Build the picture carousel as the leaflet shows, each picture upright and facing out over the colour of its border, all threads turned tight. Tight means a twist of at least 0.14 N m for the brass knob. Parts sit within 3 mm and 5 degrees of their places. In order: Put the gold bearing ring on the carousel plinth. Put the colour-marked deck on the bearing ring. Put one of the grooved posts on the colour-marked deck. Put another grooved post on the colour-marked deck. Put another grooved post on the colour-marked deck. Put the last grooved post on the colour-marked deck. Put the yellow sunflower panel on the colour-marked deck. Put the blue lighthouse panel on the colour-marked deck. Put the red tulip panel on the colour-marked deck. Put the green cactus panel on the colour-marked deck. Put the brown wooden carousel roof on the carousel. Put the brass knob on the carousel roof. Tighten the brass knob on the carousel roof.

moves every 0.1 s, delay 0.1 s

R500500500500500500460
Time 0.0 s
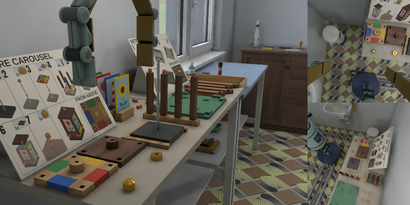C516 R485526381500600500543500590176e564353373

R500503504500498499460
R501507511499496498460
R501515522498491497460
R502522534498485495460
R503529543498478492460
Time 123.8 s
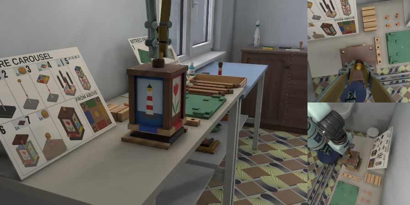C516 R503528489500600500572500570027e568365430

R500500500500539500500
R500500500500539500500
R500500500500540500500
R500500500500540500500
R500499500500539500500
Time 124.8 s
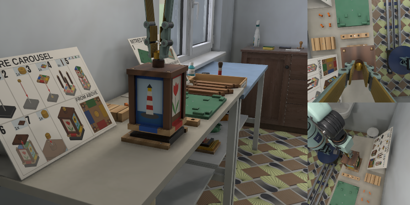C516 R503528489500600500574500433027e568365429

R500499500500540500500
R500499500500540500500
R500499500500540500500
R500499500500539500500
R500499500500539500500
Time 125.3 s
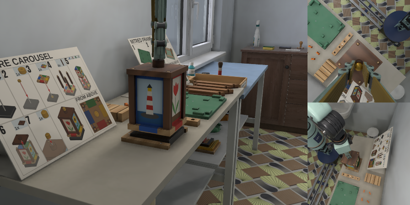C516 R503528489500600500508500400027e568365429

R500499500500535500500
R500499500500527500500
R500499500500516500500
hold
R500499500500501500500
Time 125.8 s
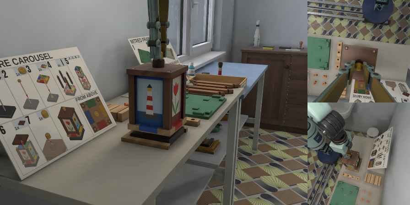C516 R503528489500600500454500411027e568365430

hold
R500499500500500500510
R500499500500500500509
hold
hold
R500500500500499500500
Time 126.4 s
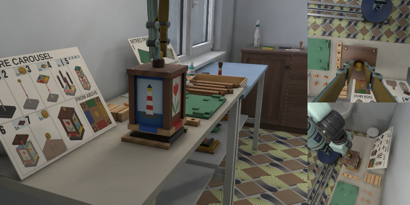C516 R503528489500600500453500412037e568365429

R500500500500490500500
R500500500500479500500
R500500500500469500500
R500501500500463500500
R500500500500460500500
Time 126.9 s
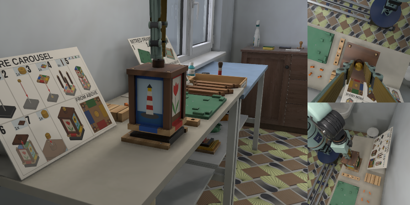C516 R503528489500600500480500402036e568365429

R500500500500460500500
R500500500500460500500
R500500500500460500500
R500500500500460500500
R501500500500460500500
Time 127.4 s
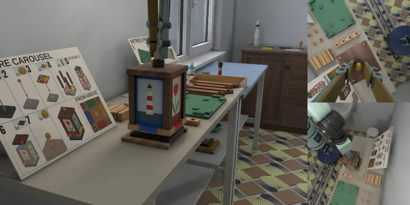C516 R503528489500600500553500415036e568365429

R500500500500460500500
R500500500500460500500
R500500500500460500500
R500500500500460500500
R500500500500460500500
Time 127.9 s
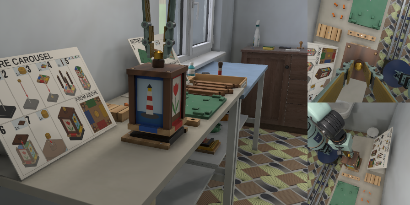C516 R503528489500600500597500475036e569365429

R500500500500460499500
R500500500500460499500
R500500500500460500500
R500500500500460500500
R500500500500459500500
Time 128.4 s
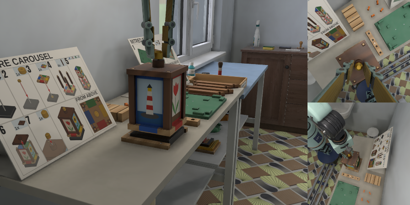C516 R503528489500600500588500548036e568365429

R500500500500460500500
R501500500500460500500
R500500500500460500500
R499500500500460500500
R500500500500460500500
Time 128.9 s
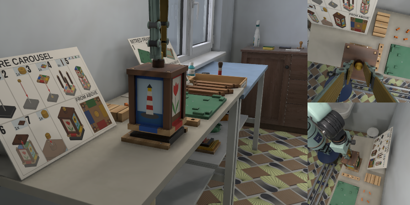C516 R503528489500600500529500596036e568365429

R500500500500460500500
R500500500500460500500
R500500500500460500500
R500500500500460500500
R500500500500460500500
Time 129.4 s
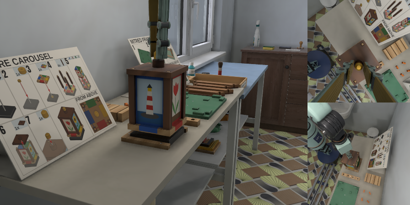C516 R503528489500600500455500589036e568365430

R500500500500460500500
R500500500500460500500
R500500500500460500500
R500500500500460500500
R500500500500460500500
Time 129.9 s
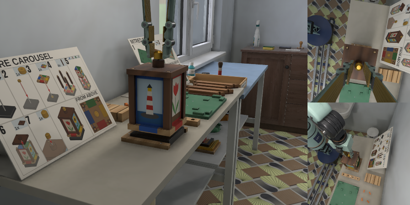C516 R503528489500600500406500534036e568365430

R500500500500460500500
R500500500500460500500
R500500500500464500500
R500500500500471500500
R500500500500482500500
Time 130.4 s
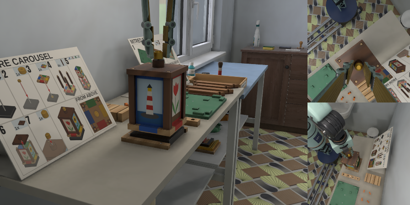C516 R503528489500600500408500462036e568365429

R500500500500493500500
hold
hold
R500500500500500500481
hold
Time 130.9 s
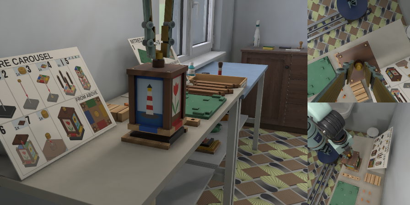C516 R503528489500600500415500447036e568365429

hold
hold
R500500500500503500500
R500500500500513500500
R500500500500525500500
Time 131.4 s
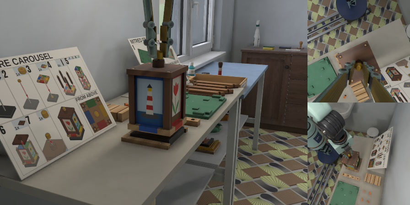C516 R503528489500600500415500448027e568365429

R500500500500534500500
R500500500500538500500
R500500500500540500500
R500500501500540500500
R500500501500540500500
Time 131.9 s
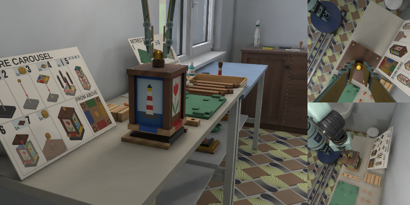C516 R503528489500600500401500515027e568365430

R500500500500540500500
R500500500500540500500
R500500500500540500500
R500500500500540500500
R500500500500540500500
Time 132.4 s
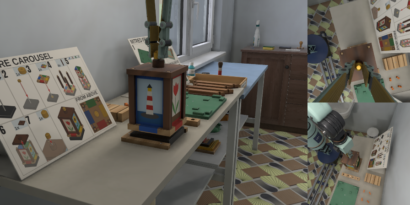C516 R503528489500600500438500579027e568365430

R500500500500540500500
R501500500500540500500
R501500500500541500500
R500500500500540500500
R500500500500540500500
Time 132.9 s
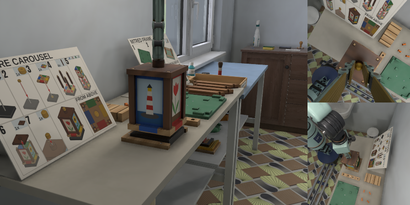C516 R503528489500600500510500599027e568365430

R500500500500540500500
R501500500500540500500
R500500500500540500500
R500500500500540500500
R500500500500540500500
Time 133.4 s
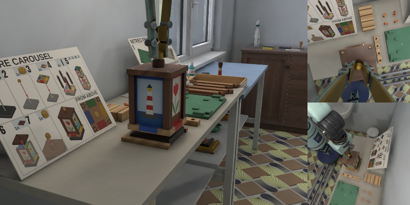C516 R503528489500600500571500571027e568365430

R500500500500540500500
R500500500500541500500
R500500500500540500500
R500500500500540500500
R500500500500540500500
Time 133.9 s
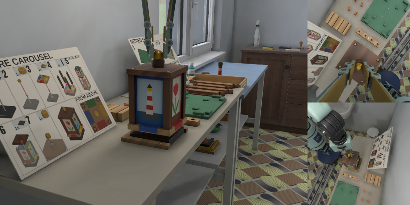C516 R503528489500600500600500495027e568365430

R500501500500540500500
R500501500500540500500
R500501500500540500500
R500501500500540500500
R500501500500540500500
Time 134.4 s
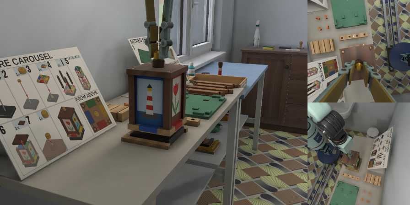C516 R503528489500600500569500427027e568365430

R500501500500540500500
R500501500500541500500
R500501500500541500500
R500501500500540500500
R500501500500539500500
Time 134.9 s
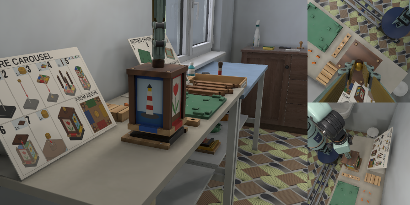C516 R503528489500600500499500400027e568365429

R500501500500534500500
R500501500500526500500
R500501500500515500500
hold
R500501500500501500500
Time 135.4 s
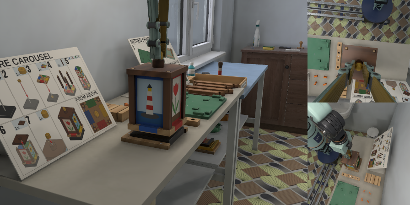C516 R503528489500600500454500411027e568365430

hold
hold
R500501500500499500510
R500501500500499500509
hold
hold
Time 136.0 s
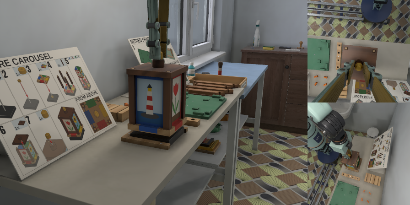C516 R503528489500600500453500412036e568365430

R500499500500498500500
R500499500500489500500
R500500500500478500500
R500500500500468500500
R500500500500462500500
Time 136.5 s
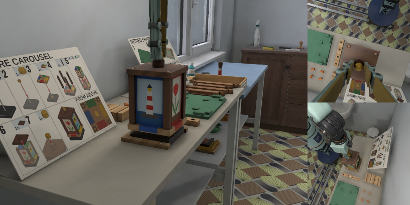C516 R503528489500600500474500403036e568365429

R500500500500460500500
R500500500500460500500
R500500500500460500500
R500500500500460500500
R500500501500460500500
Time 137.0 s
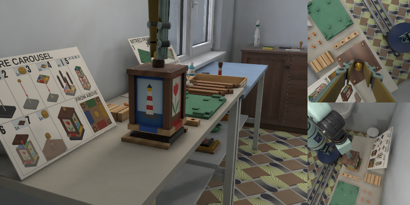C516 R503528489500600500547500412036e568365429

R500500500500460500500
R500500500500460500500
R500500500500460500500
R500500500500460500500
R500500500500460500500
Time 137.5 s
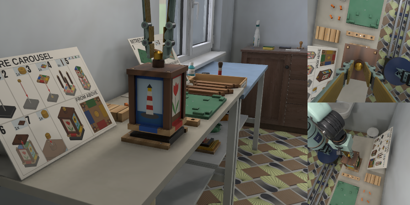C516 R503528489500600500595500469036e568365429

R500500500500460500500
R500500500500460499500
R500500500500460499500
R500500500500460500500
R500500500500460500500
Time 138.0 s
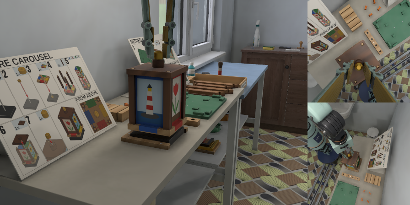C516 R503528489500600500590500543036e568365430

R500500500500460500500
R500501500500460500500
R501500500500460500500
R500500500500460500500
R500500500500460500500
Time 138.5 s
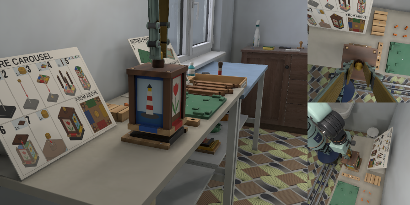C516 R503528489500600500535500594036e568365430

R500500500500460500500
R500500500500460500500
R500500500500460500500
R500500500500460500500
R500500500500460500500
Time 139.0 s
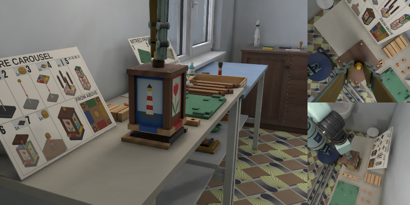C516 R503528489500600500461500592036e568365430

R500500500500460500500
R500500500500460500500
R500500500500460500500
R500500500500460500500
R500500500500460500500
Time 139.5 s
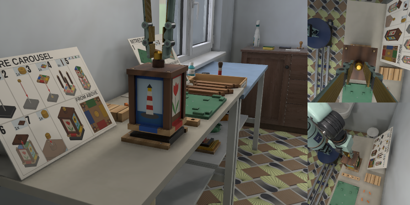C516 R503528489500600500408500540036e568365430

R500500500500460500500
R500500500500460500500
R500500500500460500500
R500500500500465500500
R500500500500472500500
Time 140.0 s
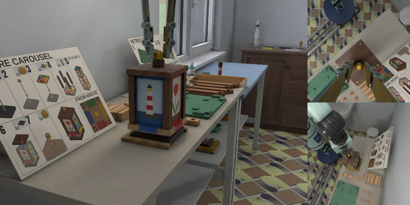C516 R503528489500600500404500473036e568365430

R500500500500483500500
R500500500500493500500
hold
hold
R500500500500501500481
hold
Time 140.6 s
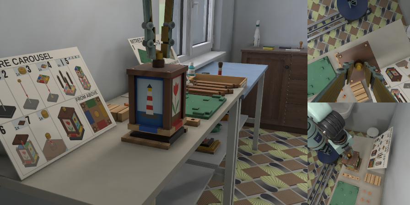C516 R503528489500600500415500447036e568365430

hold
hold
R500500500500503500500
R500500500500514500500
R500500500500525500500
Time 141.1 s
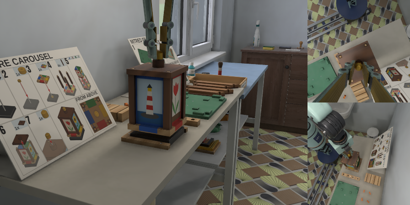C516 R503528489500600500414500449027e568365430

R500500500500534500500
R500500500500539500500
R500500500500540500500
R500500500500540500500
R500500500500540500500
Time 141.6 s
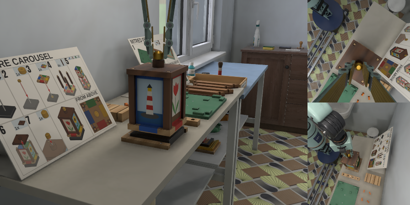C516 R503528489500600500400500508027e568365430

R500500500500540500500
R500500500500540500500
R500500500500540500500
R500500500500541500500
R500500500500540500500
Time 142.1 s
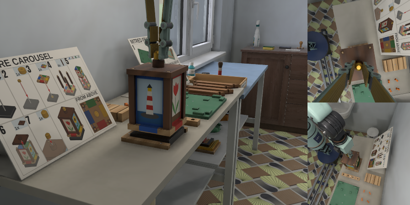C516 R503528489500600500434500575027e568365430

R500500500500540500500
R500500500500540500500
R500500500500540500500
R500500500500540500500
R500500500500540500500
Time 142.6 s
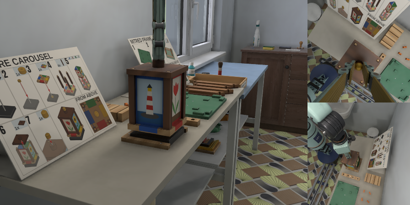C516 R503529489500600500504500600027e568365430

R500500500500541500500
R500499500500540500500
R500499500500540500500
R500499500500540500500
R500499500500540500500
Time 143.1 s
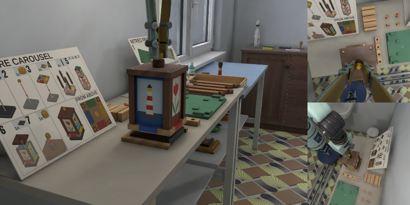C516 R503529489500600500572500569027e568365430

R500499500500540500500
R500499500500540500500
R500499500500540500500
R500499500500540500500
R500499500500540500500
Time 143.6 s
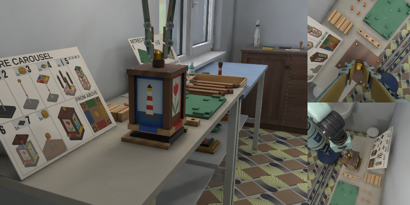C516 R503529489500600500600500501027e568365430

R500499500500540500500
R500499500500540500500
R500499500500541500500
R500499500500540500500
R500499500500540500500
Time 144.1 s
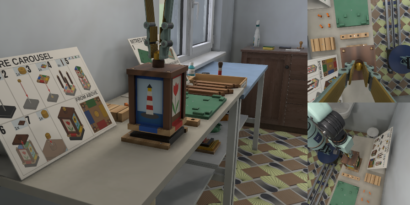C516 R503529489500600500573500431027e568365430

R500499500500540500500
R500499500500540500500
R500499500500540500500
R500499500500540500500
R500499500500539500500
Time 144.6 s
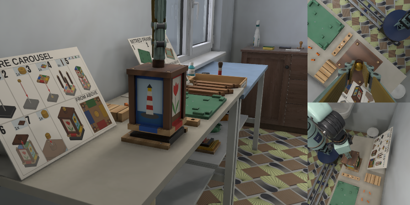C516 R503529489500600500506500400027e568365430

R500499500500534500500
R500499500500526500500
R500499500500514500500
hold
hold
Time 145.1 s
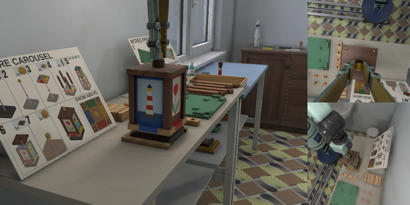C516 R503529489500600500453500411027e568365430

hold
hold
hold
R500498500
hold
hold
R500498500500500500510
R500498500500500500509
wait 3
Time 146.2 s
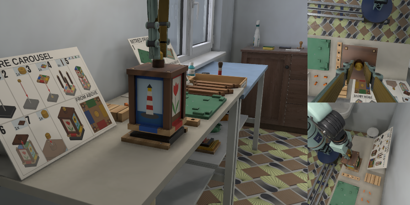C516 R503528489500600500453500412036e568365429

hold
R500500500500494500500
R500500500500483500500
R500500500500472500500
R500500500500464500500
R500500500500460500500
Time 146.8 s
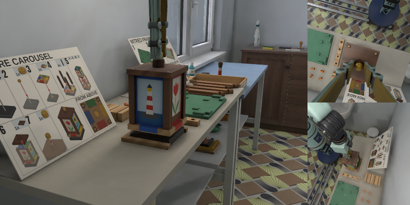C516 R503528489500600500475500403036e568365429

R500500500500459500500
R500500500500459500500
R500500500500459500500
R500500500500459500500
R500500500500459500500
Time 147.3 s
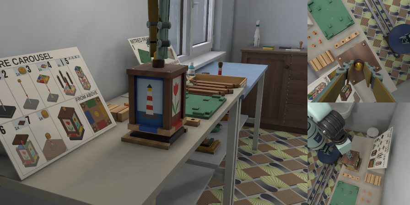C516 R503528489500600500550500413036e568365429

R500500500500459500500
R500500500500459500500
R500500500500458500500
R500500500500459500500
R500500500500459500500
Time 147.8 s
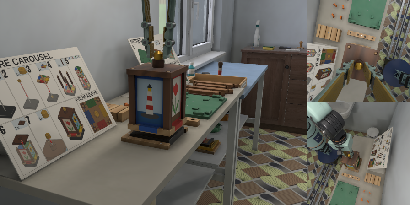C516 R503528489500600500594500466036e568365429

R500500500500459499500
R500500500500459499500
R500500500500459500500
R501500500500459500500
R500500500500459500500
